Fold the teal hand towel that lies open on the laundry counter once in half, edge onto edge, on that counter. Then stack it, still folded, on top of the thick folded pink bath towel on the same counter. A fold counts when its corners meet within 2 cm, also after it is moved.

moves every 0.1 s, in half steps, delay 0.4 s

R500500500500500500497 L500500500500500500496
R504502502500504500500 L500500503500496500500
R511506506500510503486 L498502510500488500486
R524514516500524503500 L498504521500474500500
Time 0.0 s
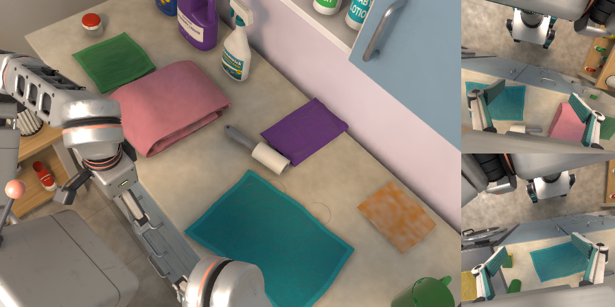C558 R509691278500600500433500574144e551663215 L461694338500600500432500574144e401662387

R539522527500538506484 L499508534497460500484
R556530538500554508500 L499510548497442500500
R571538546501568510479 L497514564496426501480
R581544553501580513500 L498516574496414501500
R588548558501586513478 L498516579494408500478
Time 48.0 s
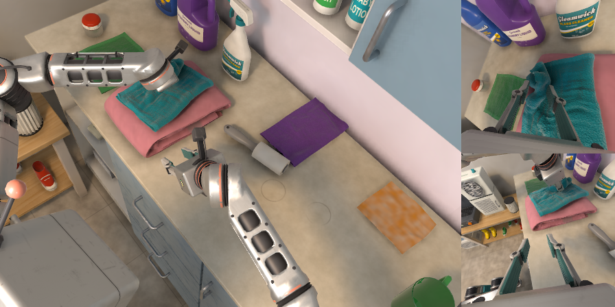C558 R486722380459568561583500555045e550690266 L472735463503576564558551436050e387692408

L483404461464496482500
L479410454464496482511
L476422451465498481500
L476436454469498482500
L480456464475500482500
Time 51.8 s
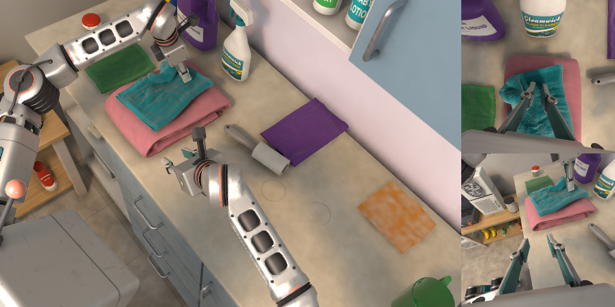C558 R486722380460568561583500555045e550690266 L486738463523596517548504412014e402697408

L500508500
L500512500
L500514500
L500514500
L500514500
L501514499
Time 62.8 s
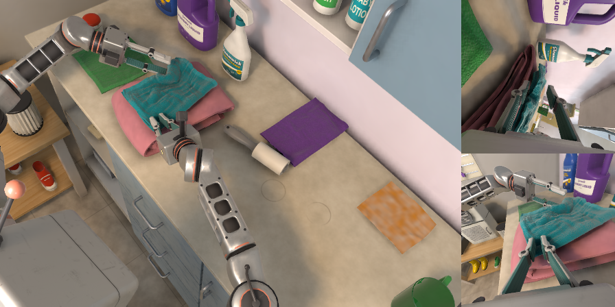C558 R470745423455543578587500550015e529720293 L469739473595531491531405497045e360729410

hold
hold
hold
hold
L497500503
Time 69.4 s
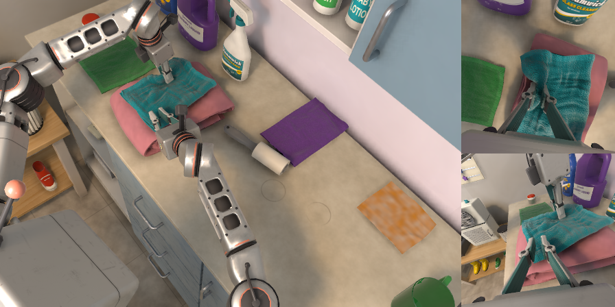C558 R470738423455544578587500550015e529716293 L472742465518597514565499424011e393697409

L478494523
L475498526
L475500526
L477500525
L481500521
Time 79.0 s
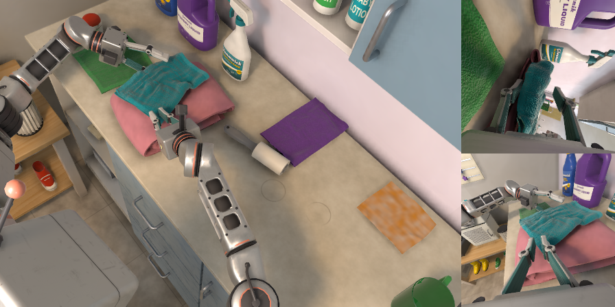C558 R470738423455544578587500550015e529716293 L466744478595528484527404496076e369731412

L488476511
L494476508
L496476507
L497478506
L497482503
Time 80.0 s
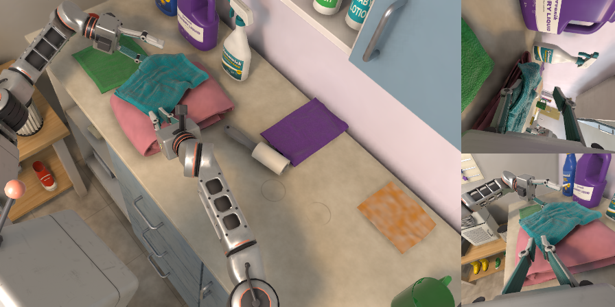C558 R470738423455544578587500550015e529716293 L463735481595528484527404496076e373726413

L499504501501500499481
L497510500501500499470
L497514500
L497514500500500500476
L499514499
L499516499500500500488
L499516499
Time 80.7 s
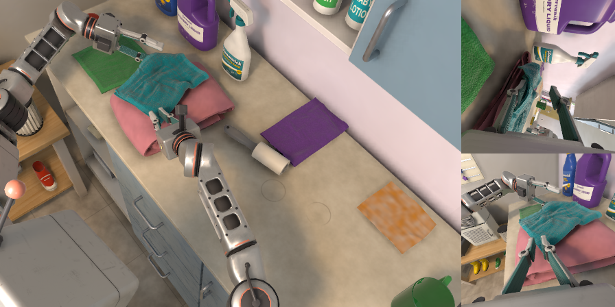C558 R470738423455544578587500550015e529716293 L463737481595527484527404496046e373727412

L500516497500500500488
L501516499
L500516500500500500488
L499518501
L497516500
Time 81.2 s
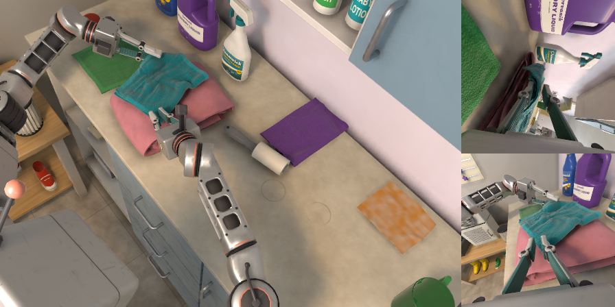C558 R470738423455544578587500550015e529716293 L462740481595527484527404496012e372729412

L499510499
L500504500
hold
hold
hold
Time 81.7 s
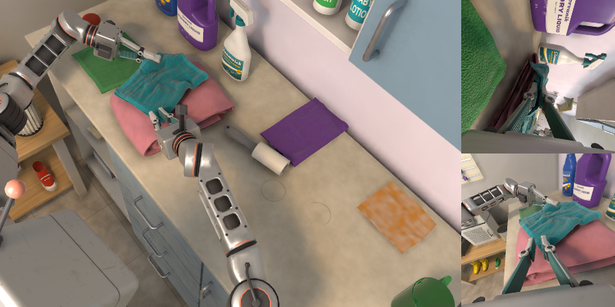C558 R470738423455544578587500550015e529716293 L462743481595527484527404496005e371730412

hold
L500496500
L501490499
L501478499
L500468497501500501500
L500462497
L500460497
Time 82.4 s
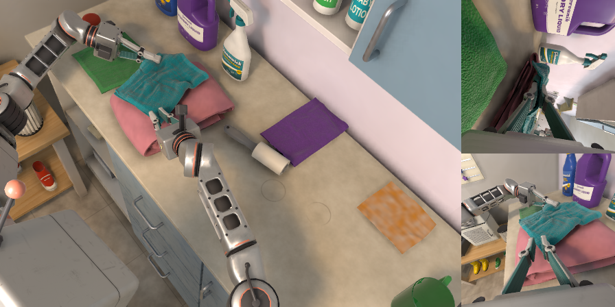C558 R470738423455544578587500550015e529716293 L462743481595527484527404496005e372730412

L501460499
L501462499
L501470499
L501478499
L501488499
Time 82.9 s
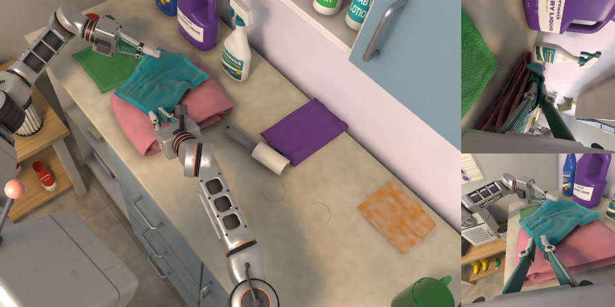C558 R470738423455544578587500550015e529716293 L462736481595528484527404495005e371727412

hold
hold
hold
hold
hold
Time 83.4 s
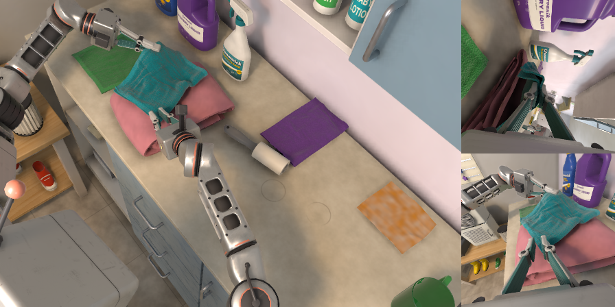C558 R470738423455544578587500550015e529716293 L463731480595528484528404495005e371725412

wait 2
L498500504
L497502508500496500500
L495504513500494500500
L492508518500490500500
L491510520499490499500
L490516518499492499500
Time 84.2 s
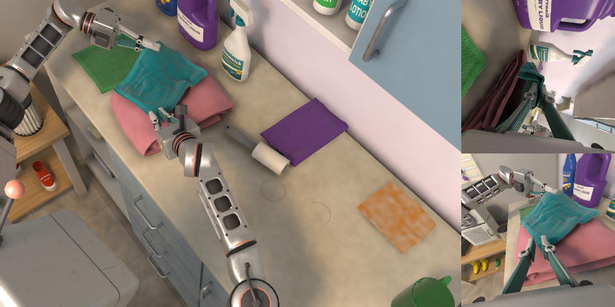C558 R470738423455544578587500550015e529716294 L462731481595528485527404495005e372725412

L490522512
L490524510
L490524507
L491526505
L493528504
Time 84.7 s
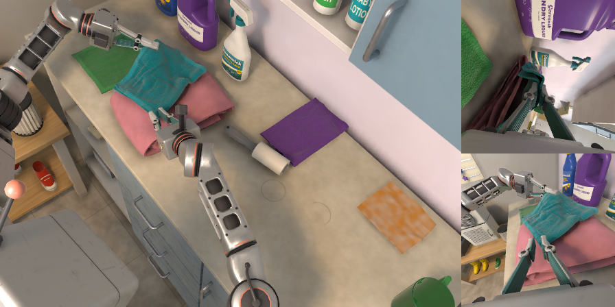C558 R470738423455544578587500550015e529716293 L461734484596527490527404497005e370726412

L493528501
L494528500
L494526500
L494522500
L497514500
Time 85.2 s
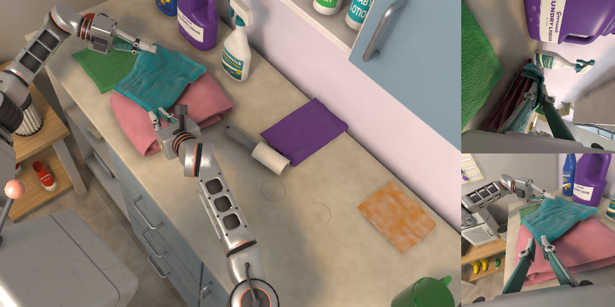C558 R470738423455544578587500550015e529716293 L459739485596527490527404497005e370728412

L499508499
hold
hold
hold
L500498500500500500510
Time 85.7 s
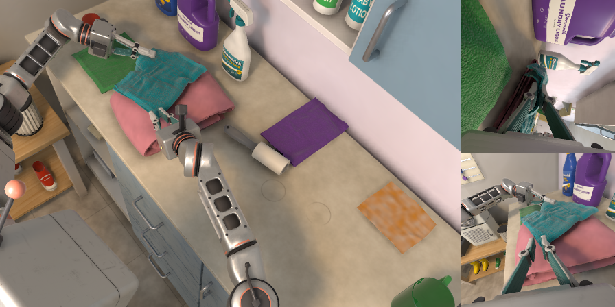C558 R470738423455544578587500550015e529716293 L458743485596527490527404497005e369730412

L500498500500498500513
L500496500
L501496499501498501503
L503496500501500501500
hold
L506502503500498500500
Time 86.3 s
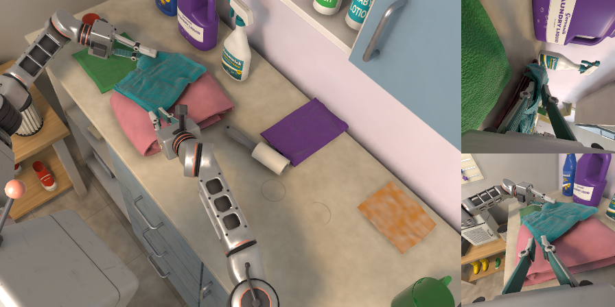C558 R470738423455544578587500550015e529716293 L458743485596527491527404498018e368730411

L508506506500496500500e497496500
L514508512500492500500
L517510517500488500500
L516512520500486500500
L512514522499488499500
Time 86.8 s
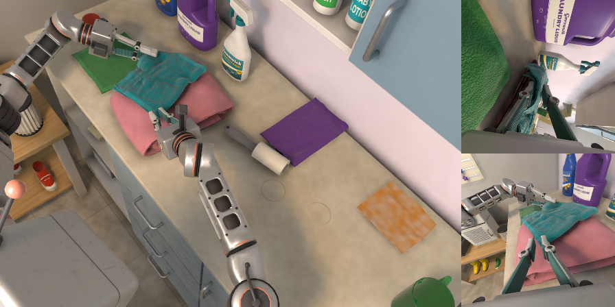C558 R470738423455544578587500550015e529716293 L459743486596528492528404497021e368730411

L502516520500490500500
L491516520500494500503
L477514516
L469510513500500500507
L459502506
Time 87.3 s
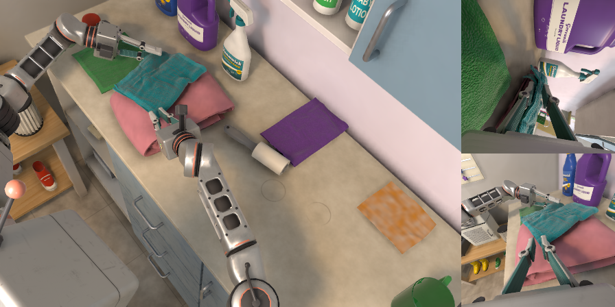C558 R470738423455544578587500550015e529716294 L462746490596528500528404500021e367731411

L453494503500500500500
L456490500
L468492498
L482496498
L492498500500500500503
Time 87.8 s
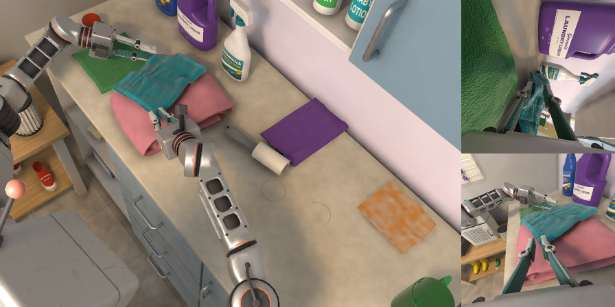C558 R470738423455544578587500550015e529716293 L455747492596528501528404500028e366731411

L497500500500500500503
L500500500500500500503
hold
hold
hold
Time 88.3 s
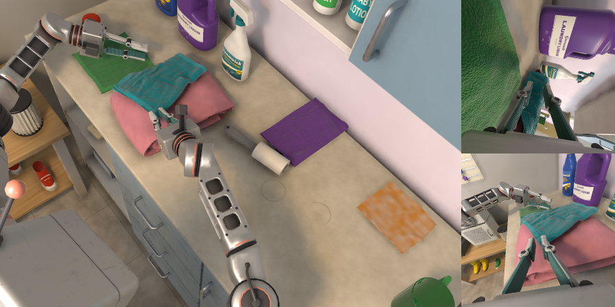C558 R470738423455544578587500550015e529716294 L450746492596528501528404500030e363731410

hold
hold
hold
hold
hold
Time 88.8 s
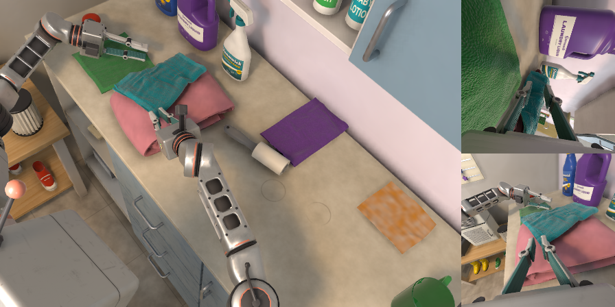C558 R470738423455544578587500550015e529716294 L450746492596528501528404500031e363731410

hold
R501498499 L500492497503504506500
R502496496 L502482493510508513500
R503490492 L502464484519514526500
R506486486 L503448477526520539503
R506482483 L505436470533526549500
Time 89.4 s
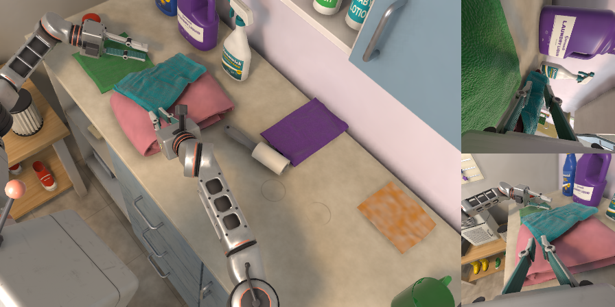C558 R470738423455544578587500550015e529716293 L450746492596528501528404500031e363730411

R509480480 L511432468537528556504
R508480482 L525440465538530558500
R507482485 L541452464537528556500
R506486486 L560468462535526552500
R506488489 L573482461533524549500
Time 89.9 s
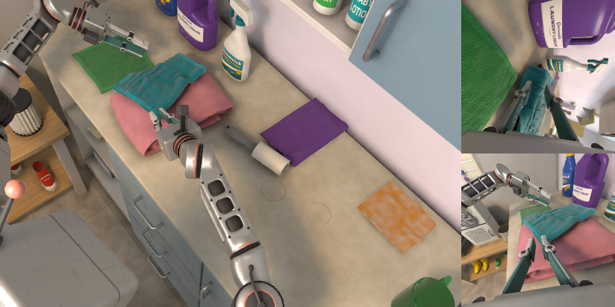C558 R471735421455544578587500550015e532714291 L451735487584554495552418476035e370717412

R503486489 L582490461533524546500
R503486489 L586492460533524546500
R503488489 L587494461533524546500
R505488490 L586494463530524546500
R506490492 L580494465529522542500
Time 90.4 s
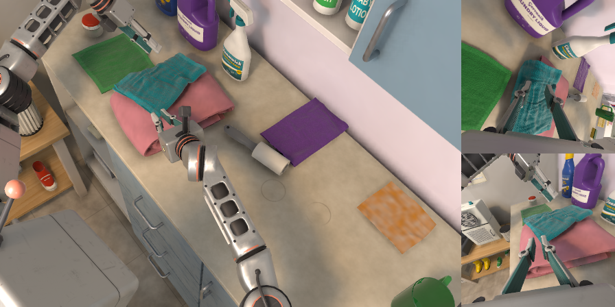C558 R472731418455544578587500550015e534711289 L464728479556583499569453446035e387701411

R504492493 L570494469524518537500
R502494493 L550494477519514526500
L534496484512510519500
L517498492507506510500
L510500496
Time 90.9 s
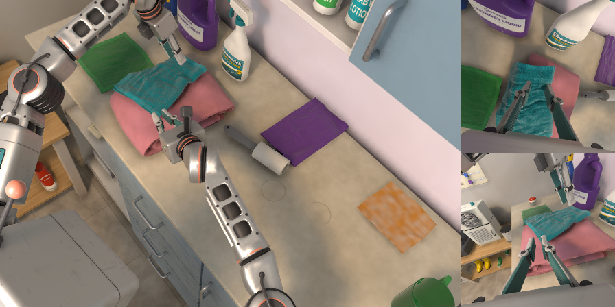C558 R474729416455544578587500550015e536710288 L482727471527595512568490427035e411692404

R500498500
hold
hold
hold
hold
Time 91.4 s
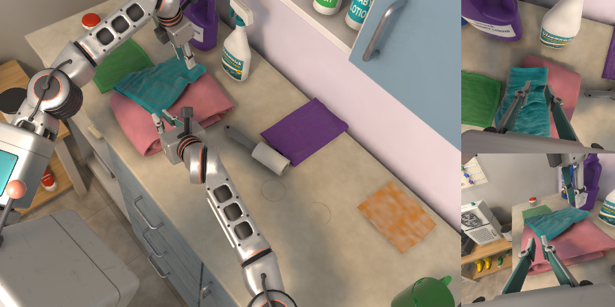C558 R474728415455544578587500550015e537709287 L487727469520597517565500424035e419690400

L499502501
L499502501
hold
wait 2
L504506499503498503500
L510514499506498506500
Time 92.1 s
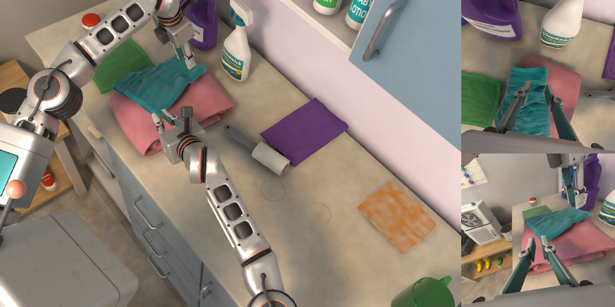C558 R474728415455544578587500550015e537709287 L486727469520597517565500424035e418690400

L520528498510496513500
L527536496512496519497
L528542495512496519500
L524540496511496517500
R500500500 L514540498
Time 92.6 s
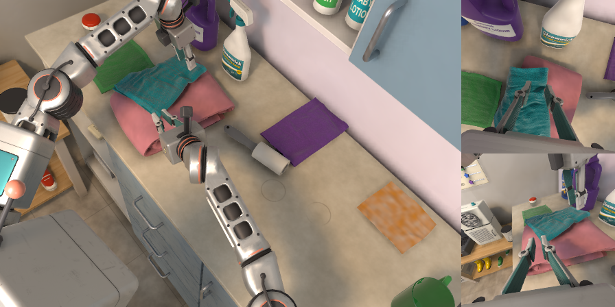C558 R473728415455544578587500550015e537709287 L488729469516597519566504425035e420691400

L507536499505498506500
L503532500
L500530500
L500524500
L500518500
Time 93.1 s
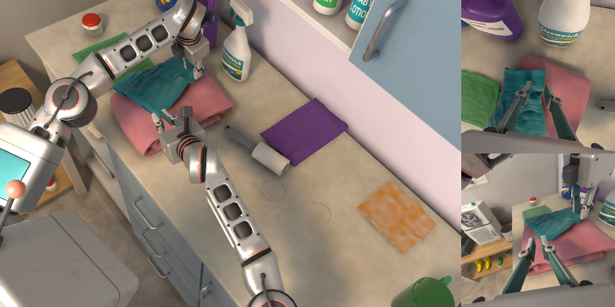C558 R474728415455544578587500550015e537709287 L492738468505596526566516427032e426694398

hold
hold
hold
hold
L500504500497500500500
